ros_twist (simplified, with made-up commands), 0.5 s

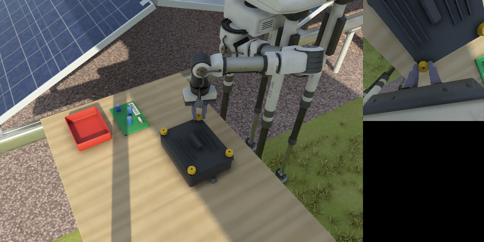R 541 192 88, 0 0 -100, 92 -38 0, 24. Base. Camera 1036 902 914, -36 -61 -70, -86 51 0

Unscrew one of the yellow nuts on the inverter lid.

twist: {linear: {x: -0.001, y: -0.001, z: 0.001}, angular: {x: 0.02, y: 0.00, z: 2.24}}
gripper: {position: 0.015}
cmd_vel: {linear: {x: 0.000, y: 0.000}, angular: {z: 0.000}}
